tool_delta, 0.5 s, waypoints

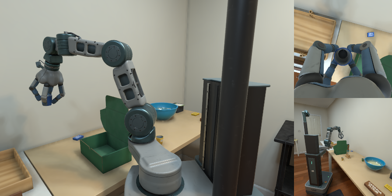R -477 168 811, -36 91 20, 91 29 30, 41, tips 0 -30 156, 30 0 157, 0 30 157, -30 0 157. Base. Camera 504, 0 20 98, 100 0 0

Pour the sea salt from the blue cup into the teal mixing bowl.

R451492414501497493485t500505498i491500497m500489496r511500496 B500500500
